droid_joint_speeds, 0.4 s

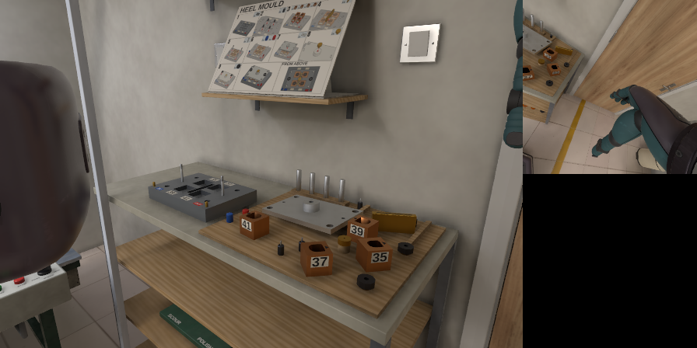R joints 8 20 -31 124 -100 -31 75, 439 -169 344, 0 0 -100, 100 2 0, 96, tips 15 -12 123, 21 106 124, 4 106 125, -13 107 122, -28 104 102. Torso joints 875. Base. Camera 123 -239 380, 58 76 -29, 80 -60 -1

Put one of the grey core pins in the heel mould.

[0.52, -0.18, 0.60, -0.16, -0.68, -0.33, 0.13, 0.00, 0.000, 0.000, 0.000, 0.000, 0.000, 0.000, 0.000, 0.000, 0.000, 0.000, 0.000, 0.000, 0.000, 0.000, 0.000, 0.000, 0.000, 0.000, 0.000]
